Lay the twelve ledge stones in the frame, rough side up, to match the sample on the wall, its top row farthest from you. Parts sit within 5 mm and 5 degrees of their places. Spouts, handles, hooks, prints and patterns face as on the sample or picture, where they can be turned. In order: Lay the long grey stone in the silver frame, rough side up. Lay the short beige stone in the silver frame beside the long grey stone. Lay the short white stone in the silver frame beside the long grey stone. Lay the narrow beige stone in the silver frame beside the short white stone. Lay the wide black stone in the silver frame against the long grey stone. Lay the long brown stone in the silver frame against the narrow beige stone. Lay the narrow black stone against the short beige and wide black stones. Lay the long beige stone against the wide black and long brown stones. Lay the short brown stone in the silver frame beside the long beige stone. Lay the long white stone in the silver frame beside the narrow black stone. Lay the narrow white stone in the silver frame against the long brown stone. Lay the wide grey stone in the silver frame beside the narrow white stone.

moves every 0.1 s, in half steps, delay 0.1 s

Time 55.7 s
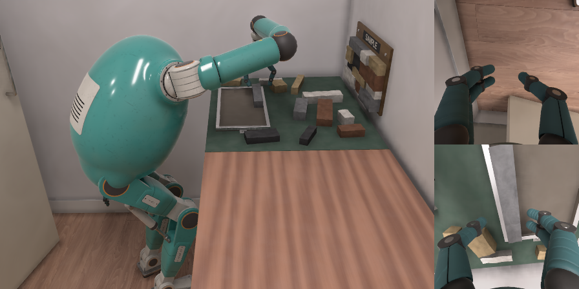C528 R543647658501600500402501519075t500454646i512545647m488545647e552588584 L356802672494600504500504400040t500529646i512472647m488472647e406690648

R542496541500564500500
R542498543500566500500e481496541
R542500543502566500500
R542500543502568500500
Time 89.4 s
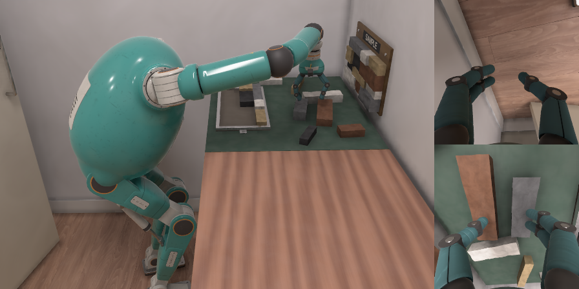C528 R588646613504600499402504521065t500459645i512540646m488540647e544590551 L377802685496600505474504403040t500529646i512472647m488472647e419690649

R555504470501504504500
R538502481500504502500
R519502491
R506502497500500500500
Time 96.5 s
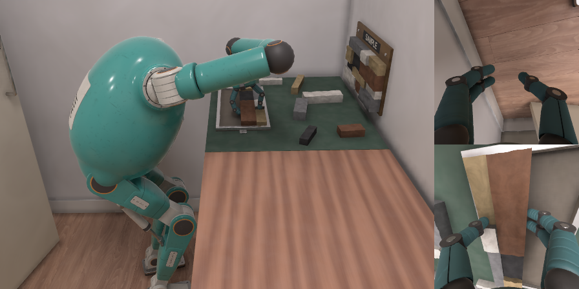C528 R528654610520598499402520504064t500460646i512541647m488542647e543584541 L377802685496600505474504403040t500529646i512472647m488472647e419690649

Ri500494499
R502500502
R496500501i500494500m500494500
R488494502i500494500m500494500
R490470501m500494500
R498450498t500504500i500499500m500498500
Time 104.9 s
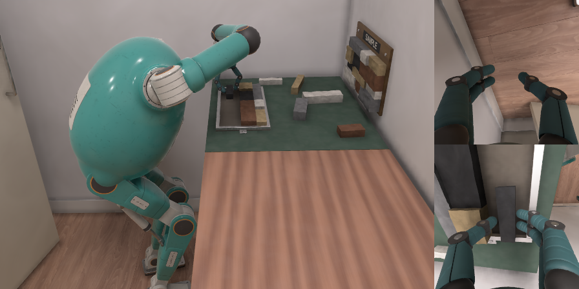C528 R511655668518598499402518503034t500474645i512525647m488525647e523585598 L377802685496600505474504403040t500529646i512472647m488472647e419690649

R496496499499500462500
R494496501499500462500
R498496500499500466500
R514498500499500478500
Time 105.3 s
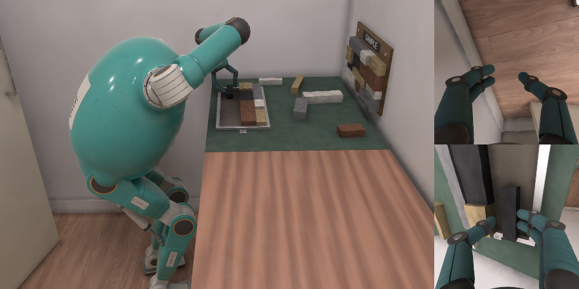C528 R510654668545589498411545503035t500474645i512525647m488525647e515580604 L377802685496600505474504403040t500529646i512472647m488472647e419690649

R534498499
R540498501e511496490
R533500502
R516500502
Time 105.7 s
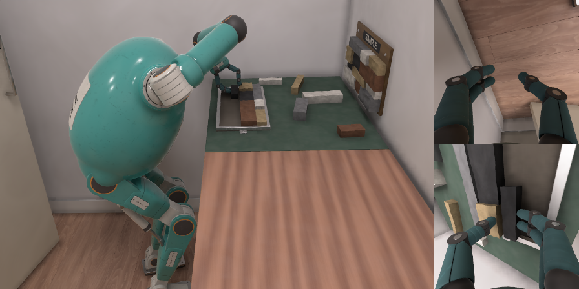C528 R517653668553585498416553503036t500474645i512526647m488526647e514578605 L377802685496600505474504403040t500529646i512472647m488472647e419690649

hold
hold
R498502500i500497500m500497500
R490496499
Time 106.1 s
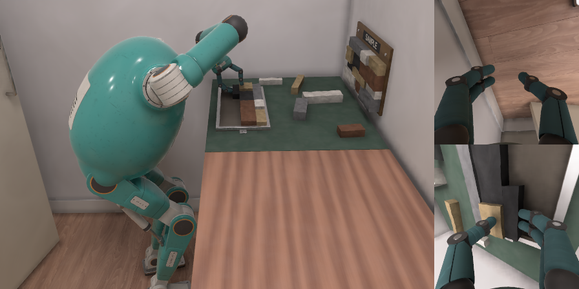C528 R517653668553585498415553502037t500474645i512528647m488528647e514578605 L377802685496600505474504403040t500529646i512472647m488472647e419690649

R490472501i500497500m500496500
R494448501t500498501i500500499m500500499
R498452500i500502500m500502500
R502470498t500498500
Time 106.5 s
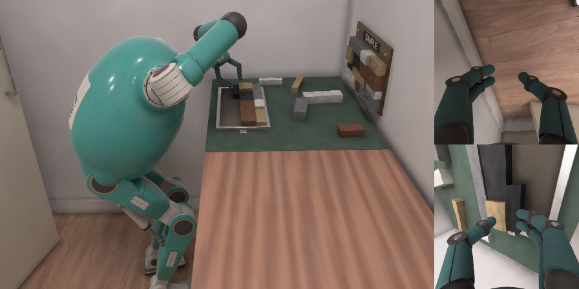C528 R516646668553585498415553503035t500473646i512525646m488525646e513576604 L377802685496600505474504403040t500529646i512472647m488472647e419690649

R513486492500502502500
R528492482501506506500
R549498471499510510500
R563502461500512512500e544502456
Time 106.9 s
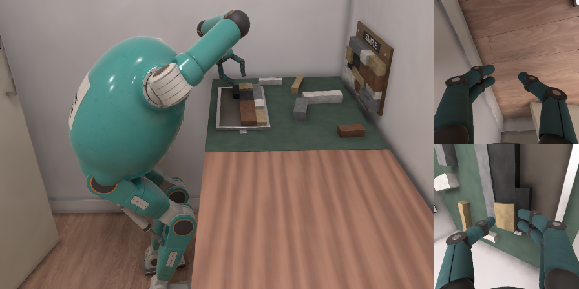C528 R522643664550587496413550506039t500471645i512527647m488527647e518574599 L377802685496600505474504403040t500529646i512472647m488472647e419690649

R578504451502516516500e551500443
R587504446502518518500
R593504445504518518500
R593504443504518518500
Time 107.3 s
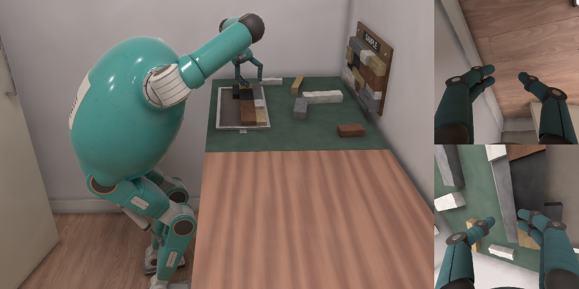C528 R537644654539592492410540517039t500471645i512527647m488527647e526574589 L377802685496600505474504403040t500529646i512472647m488472647e419690649

R591502443504518518500
R591502445504518516500
R593502445504518516500e527516446
R591502445506518517500e521512449
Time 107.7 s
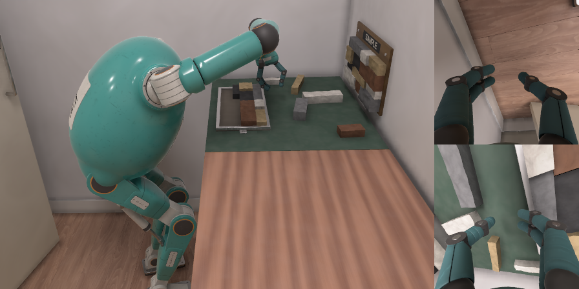C528 R557645641526596491409527530039t500471645i512527647m488527647e536579574 L377802685496600505474504403040t500529646i512472647m488472647e419690649

R591502443508518517500e522522455
R593504443506518515500e517526463
R593506443506518515500
R589504445508518515500
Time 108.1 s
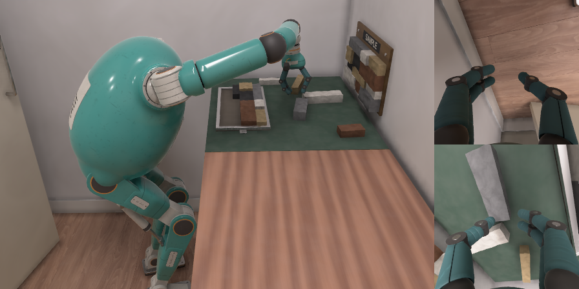C528 R580646627510599494412512546039t500471645i512527647m488527647e541585563 L377802685496600505474504403040t500529646i512472647m488472647e419690649

R582506449508518513500
R571506458507514509500
R554504468505510507500
R537502477505508505500
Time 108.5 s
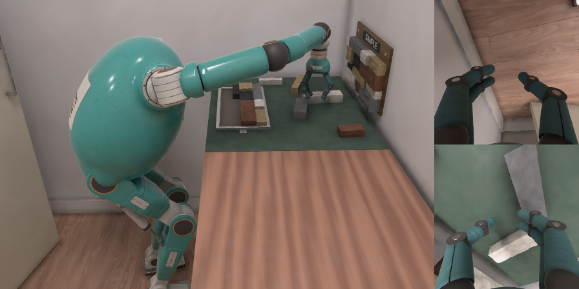C528 R595647617501600499417501555039t500471645i512527647m488527647e542591564 L377802685496600505474504403040t500529646i512472647m488472647e418690649

R518502487
hold
hold
hold
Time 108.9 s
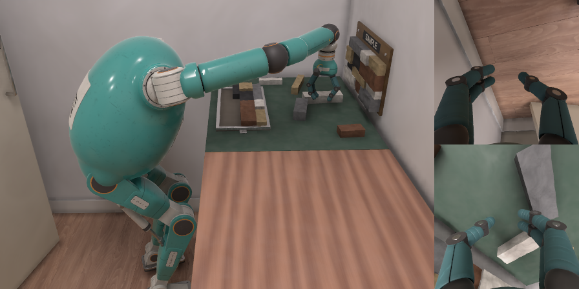C528 R597647616500600500418500557039t500471645i512527647m488527647e542592565 L377802685496600505474504403040t500529646i512472647m488472647e418690649

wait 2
B501502503
B503508512
B506516525
B509523537
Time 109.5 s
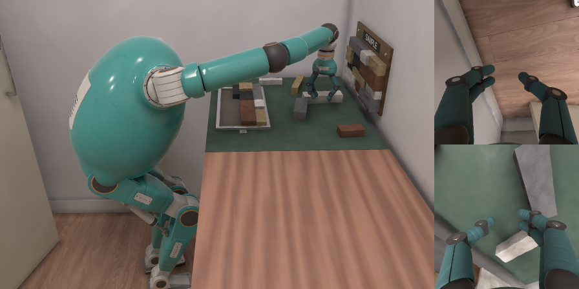C528 R597647621500600501416500555039t500471645i512527647m488527647e544592572 L375802686496600505477504403040t500529646i512472647m488472647e417690653

B510528544
B511531548
B511531548
B510528543
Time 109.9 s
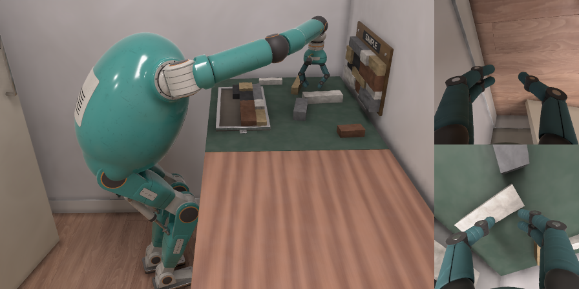C528 R593647658500600500410500543039t500471645i512527647m488527647e547592603 L364802691495600505490504401040t500529646i512472647m488472647e410690664

B508522535
B506514524
B503506511
hold
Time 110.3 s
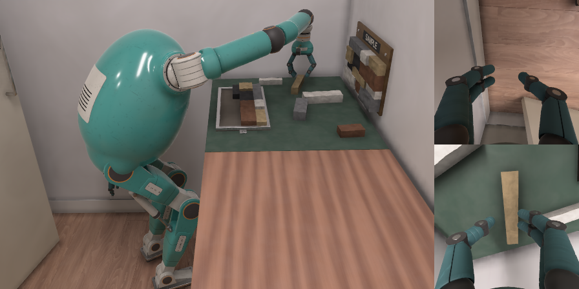C528 R588647682500600500406500535039t500471645i512527647m488527647e548592619 L357802694495600504499504400040t500529646i512472647m488472647e406690670

hold
hold
R500500502
hold
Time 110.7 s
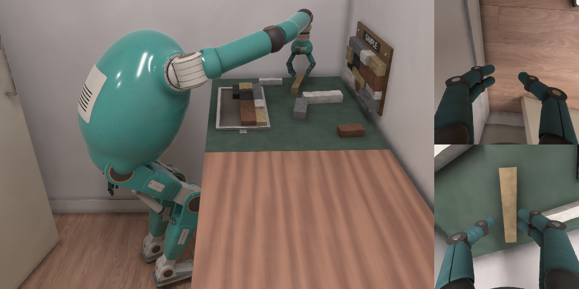C528 R588647682500600500406500534039t500471645i512527647m488527647e548592619 L357802694494600504499504400040t500529646i512472647m488472647e406690670

hold
R494514503
R491530507i500499500m500499500
R495536507t500504499i500497499m500497499
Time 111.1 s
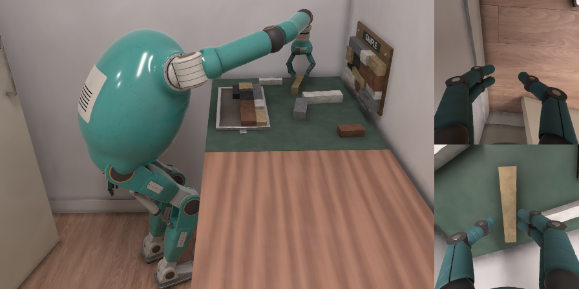C528 R587648682500600500406500534039t500471645i512527647m488527647e548592619 L357802694494600504499504400040t500529646i512472647m488472647e406690670

R498534502t500503500i500496500m500496500
R500526500t500504500i500495500m500495500
R502516500t500504500i500496500m500496500
R500508500t500504500i500495500m500495500
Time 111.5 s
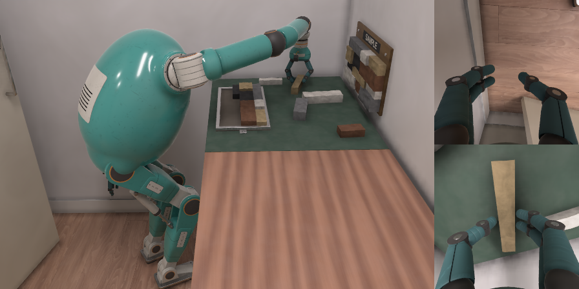C528 R587655683500600500406500534032t500474645i512523646m488523647e548596619 L357802694494600504499504400040t500529646i512472647m488472647e406690670

Rt500504500i500495500m500499500
Rt500501500i500501500m500501500
Rt500508498i500494498m500494498
R500496500t500517493i500487495m500486495
R498490498t500523490i500481493m500481493
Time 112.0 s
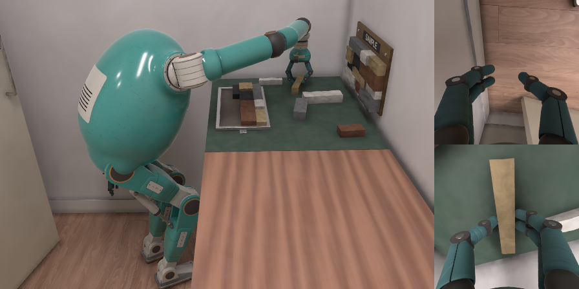C528 R587656683500600500406500534026t500478645i512520646m488521646e549596619 L357802694494600504499504400040t500529646i512472647m488472647e406690670

R487474494500498500500
R474458485500496498500t500523490i500481493m500482493
R456446476500494500500
R439444466500492500500e516450437
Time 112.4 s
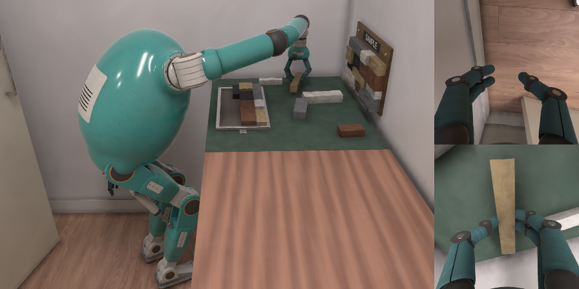C528 R584652682501600500406501533023t500479645i512519646m488519646e550593615 L357802694494600504499504400040t500529646i512472647m488472647e406690670

R426448458500490500500
R417458453500490502500
R415472453500488502500
R415488451498488502500e507482445
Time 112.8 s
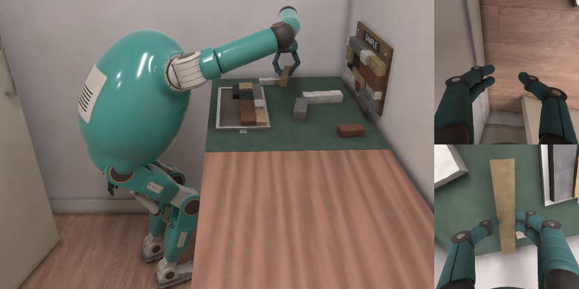C528 R566641672501600501403501525023t500479645i512519646m488520646e554583597 L357802694494600504499504400040t500529646i512472647m488472647e407690670

R415494451498488502500e503482449
R413496453498488502500e501484460
R413500453498490502500e499486464
R415502453500490500500e499490466
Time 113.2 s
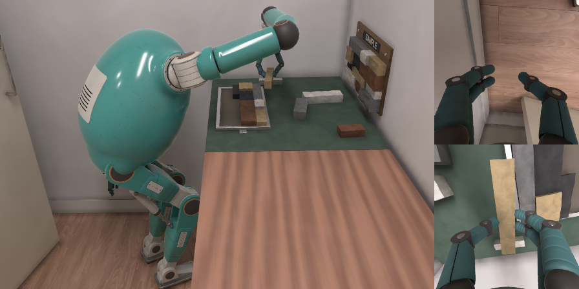C528 R548640662500600500401500517023t500479645i512519646m488520646e554580587 L357802694494600504499504400040t500529646i512472647m488472647e406690670

R415504453500488500500e500492468
R417504455498488502500e499494478
R424504458498490502500e498490482
R434504462500492502500e496492488
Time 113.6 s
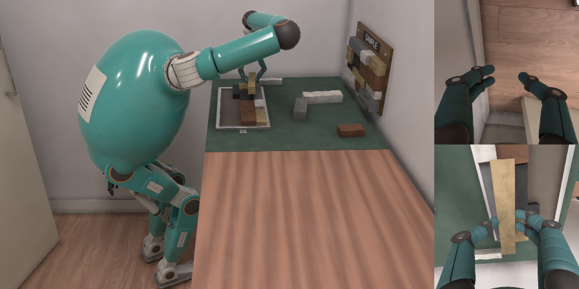C528 R529641652501600500400501508023t500479645i512519646m488520646e554578581 L357802694494600504499504400040t500529646i512472647m488472647e406690670

R450504472500494502500e497494494
R467502482498496500500e498494500
R485500492
hold
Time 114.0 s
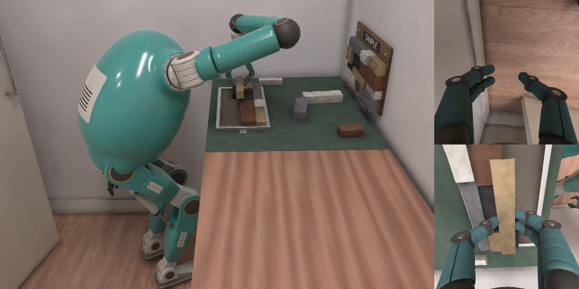C528 R520642647501600500400501504023t500479645i512519646m488520646e553577581 L357802694494600504499504400040t500529646i512472647m488472647e406690670

R500496500500500502500
hold
R500498500 B499499500
B492494500
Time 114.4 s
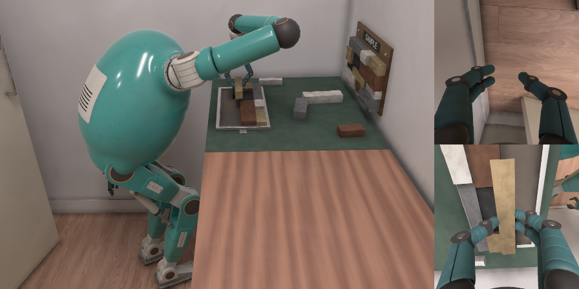C528 R519642647500600500400500504023t500479645i512519646m488520646e553577581 L357802694494600504499504400040t500529646i512472647m488472647e407690670

B480487501
B470481502
B468479502
R498496498 B474483501
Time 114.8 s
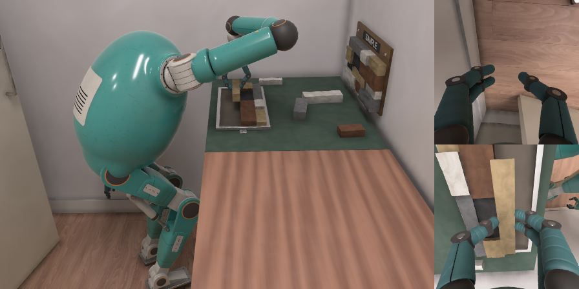C528 R514642637500600500400500504023t500479645i512519646m488520646e547577570 L351802684494600504500504400040t500529646i512472647m488472647e400690658

B487492501
hold
hold
hold
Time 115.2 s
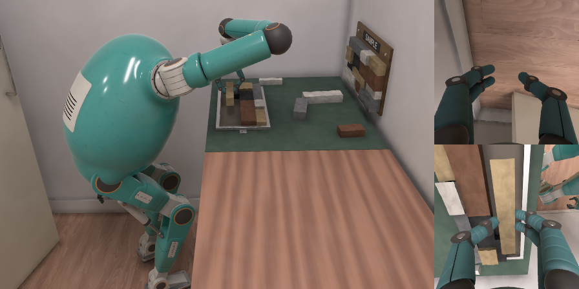C528 R511642632500600500400500504023t500479645i512519646m488520646e545577566 L348802678494600504500504400040t500529646i512472647m488472647e398690655

hold
hold
hold
R498506502
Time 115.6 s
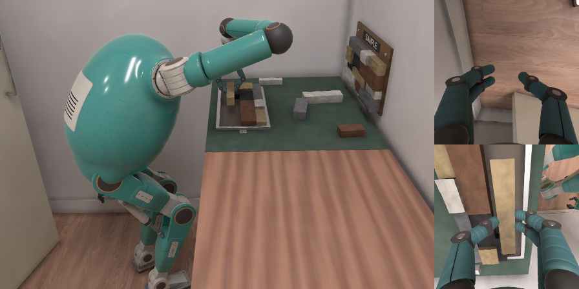C528 R511642632500600500400500504023t500479645i512519646m488520646e545577567 L348802679494600504500504400040t500529646i512472647m488472647e398690655

R497516505
R499520504
R500518502
R500520500
